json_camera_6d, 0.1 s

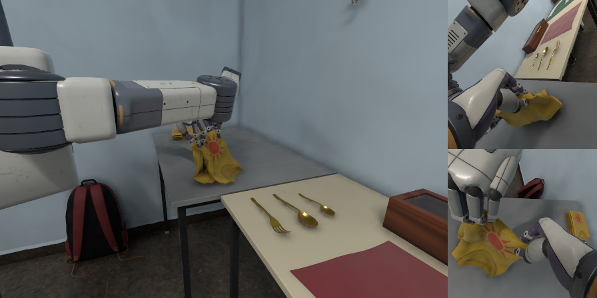R -34 -54 899, 22 96 19, -89 12 43, 3, tips 16 31 125, 22 49 125, 7 50 127, -12 47 122, -28 49 110. L -89 -20 784, 39 87 32, -86 21 47, 2, tips 13 -35 125, 21 -51 126, 3 -53 127, -13 -49 123, -27 -49 109. Camera 1142, 0 -95 -31
{"right": {"position": [-0.034, -0.054, 0.899], "rotation": [-0.390, 0.267, -0.882, -0.893, 0.123, 0.432], "gripper": 0.003, "thumb": [0.016, 0.031, 0.125], "index": [0.022, 0.049, 0.125], "middle": [0.007, 0.050, 0.127], "ring": [-0.012, 0.047, 0.122], "little": [-0.028, 0.049, 0.110]}, "left": {"position": [-0.089, -0.020, 0.784], "rotation": [-0.340, 0.453, -0.824, -0.856, 0.214, 0.471], "gripper": 0.002, "thumb": [0.013, -0.035, 0.125], "index": [0.021, -0.051, 0.126], "middle": [0.003, -0.053, 0.127], "ring": [-0.013, -0.049, 0.123], "little": [-0.027, -0.049, 0.109]}}

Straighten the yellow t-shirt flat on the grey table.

{"right": {"position": [-0.049, -0.042, 0.911], "rotation": [-0.390, 0.264, -0.882, -0.884, 0.160, 0.439], "gripper": 0.000, "thumb": [0.019, 0.066, 0.111], "index": [0.019, 0.032, 0.118], "middle": [0.005, 0.039, 0.120], "ring": [-0.012, 0.047, 0.122], "little": [-0.028, 0.049, 0.110]}, "left": {"position": [-0.105, -0.006, 0.796], "rotation": [-0.332, 0.448, -0.830, -0.836, 0.268, 0.479], "gripper": 0.000, "thumb": [0.019, -0.068, 0.110], "index": [0.019, -0.031, 0.117], "middle": [0.005, -0.042, 0.121], "ring": [-0.013, -0.047, 0.121], "little": [-0.027, -0.049, 0.109]}}
